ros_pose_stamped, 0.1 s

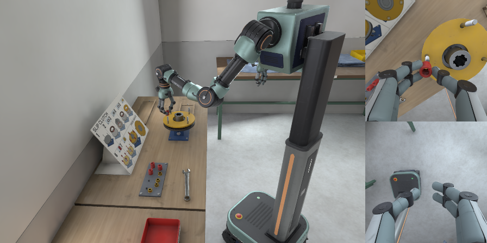R 364 -323 1039, 0 0 -100, 0 -100 0, 22, tips 0 -20 145, 12 19 146, -12 19 147. L 517 375 1036, -1 0 -100, -4 -100 0, 14, tips 0 17 146, 12 -14 147, -12 -13 146. Base. Camera -502 1142 1699, 66 -56 -50, -67 -74 -4
right_pose: {position: {x: 0.3636, y: -0.3226, z: 1.0394}, orientation: {x: -1.000, y: -0.002, z: 0.000, w: 0.002}}
right_gripper: {position: 0.0220}
right_thumb: {thumb_x: 0.0000, thumb_y: -0.0201, thumb_z: 0.1451}
right_index: {index_x: 0.0115, index_y: 0.0187, index_z: 0.1463}
right_middle: {middle_x: -0.0115, middle_y: 0.0192, middle_z: 0.1469}
left_pose: {position: {x: 0.5169, y: 0.3754, z: 1.0365}, orientation: {x: -1.000, y: 0.021, z: 0.005, w: 0.000}}
left_gripper: {position: 0.0136}
left_thumb: {thumb_x: 0.0000, thumb_y: 0.0170, thumb_z: 0.1456}
left_index: {index_x: 0.0115, index_y: -0.0145, index_z: 0.1472}
left_middle: {middle_x: -0.0115, middle_y: -0.0128, middle_z: 0.1464}
base: {forward: 0.0000, left: 0.0000, turn_left: 0.000}

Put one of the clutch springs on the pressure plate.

right_pose: {position: {x: 0.3632, y: -0.3221, z: 1.0397}, orientation: {x: -1.000, y: -0.002, z: 0.000, w: 0.001}}
right_gripper: {position: 0.0219}
right_thumb: {thumb_x: 0.0000, thumb_y: -0.0197, thumb_z: 0.1447}
right_index: {index_x: 0.0115, index_y: 0.0180, index_z: 0.1458}
right_middle: {middle_x: -0.0115, middle_y: 0.0189, middle_z: 0.1466}
left_pose: {position: {x: 0.5207, y: 0.3707, z: 1.0355}, orientation: {x: -1.000, y: 0.022, z: 0.003, w: -0.001}}
left_gripper: {position: 0.0000}
left_thumb: {thumb_x: 0.0000, thumb_y: 0.0076, thumb_z: 0.1424}
left_index: {index_x: 0.0115, index_y: -0.0055, index_z: 0.1441}
left_middle: {middle_x: -0.0115, middle_y: -0.0070, middle_z: 0.1443}
